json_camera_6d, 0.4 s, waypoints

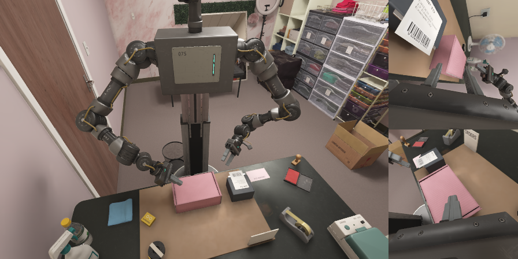R -72 262 910, 75 57 34, -15 64 -75, 0. L 177 180 1041, -52 81 -28, -50 -55 -66, 52. Base. Camera 1709, -2 -76 -65
{"right": {"position": [-0.072, 0.262, 0.910], "rotation": [0.645, -0.513, -0.566, -0.147, 0.644, -0.751], "gripper": 0.000}, "left": {"position": [0.177, 0.180, 1.041], "rotation": [0.691, 0.204, -0.693, -0.503, -0.552, -0.665], "gripper": 0.052}, "base": [0.000, 0.000, 0.000]}

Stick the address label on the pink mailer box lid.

{"right": {"position": [-0.072, 0.262, 0.910], "rotation": [0.646, -0.513, -0.566, -0.147, 0.644, -0.751], "gripper": 0.000}, "left": {"position": [0.246, 0.170, 1.061], "rotation": [0.876, 0.356, -0.325, -0.129, -0.475, -0.870], "gripper": 0.052}, "base": [0.000, 0.000, 0.000]}
